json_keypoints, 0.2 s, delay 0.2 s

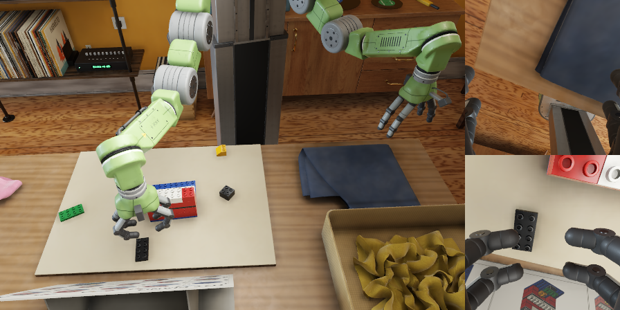R 563 -438 84, -2 1 -100, -11 99 1, 39, tips 18 -27 131, 18 27 130, -18 27 131, -18 -27 130. L 427 326 143, 0 0 -100, 20 -98 0, 126, tips 18 74 147, 18 -74 147, -18 -74 147, -18 74 147. Base. Camera 1099 -332 824, -69 15 -71, 23 97 -2
{"right": {"points": [565.4, -438.4, 204.5, 566.4, -466.9, 84.3, 560.2, -408.6, 84.7], "thumb": [18.2, -27.4, 130.9], "index": [18.4, 27.3, 130.4], "middle": [-18.4, 26.9, 130.6], "ring": [-18.4, -26.7, 130.2]}, "left": {"points": [427.1, 326.9, 263.3, 442.0, 254.9, 143.6, 412.2, 397.9, 143.1], "thumb": [18.4, 74.0, 146.6], "index": [18.4, -74.1, 146.5], "middle": [-18.4, -74.1, 146.5], "ring": [-18.4, 74.1, 146.5]}, "base": [0.0, 0.0, 0.000]}

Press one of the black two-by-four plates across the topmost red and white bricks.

{"right": {"points": [575.6, -463.1, 174.1, 573.3, -491.8, 54.0, 578.6, -433.4, 54.2], "thumb": [18.2, -27.2, 130.4], "index": [18.4, 27.7, 130.3], "middle": [-18.4, 26.7, 130.6], "ring": [-18.4, -26.9, 130.3]}, "left": {"points": [427.5, 326.6, 263.2, 442.2, 254.5, 143.5, 412.3, 397.6, 142.9]}}
